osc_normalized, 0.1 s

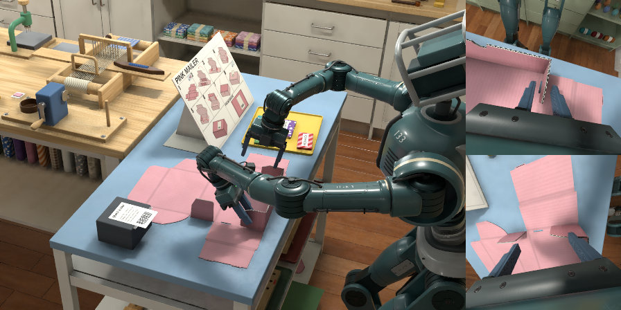R 512 -98 97, 22 0 -97, -97 2 -22, 95. L 489 132 50, -56 0 -83, 2 100 -1, 30. Base. Camera 195 1510 1199, 20 -81 -56, -97 -26 3

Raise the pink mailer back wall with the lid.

[0.005, 0.000, -0.001, 0.000, 0.000, 0.000, -0.75, 0.065, -0.003, 0.063, -0.005, -0.101, 0.000, 0.45, 0.000, 0.000, 0.000]
